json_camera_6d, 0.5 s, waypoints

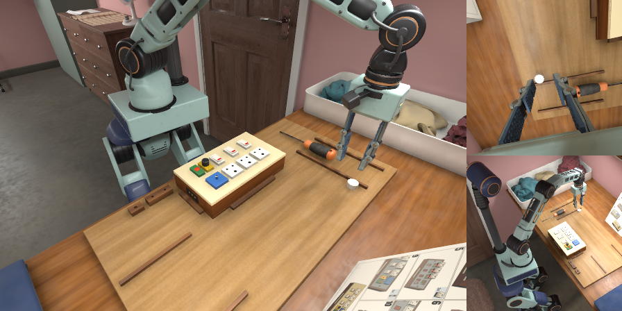R 286 2 614, 0 79 62, -73 -43 54, 41. Base. Camera 1278, -1 -79 -61
{"arm": {"position": [0.286, 0.002, 0.614], "rotation": [-0.686, 0.448, -0.574, -0.728, -0.425, 0.538], "gripper": 0.041}, "base": [0.000, 0.000, 0.000]}

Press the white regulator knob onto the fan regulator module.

{"arm": {"position": [0.306, 0.032, 0.635], "rotation": [-0.733, 0.424, -0.532, -0.680, -0.443, 0.583], "gripper": 0.041}, "base": [0.000, 0.000, 0.000]}
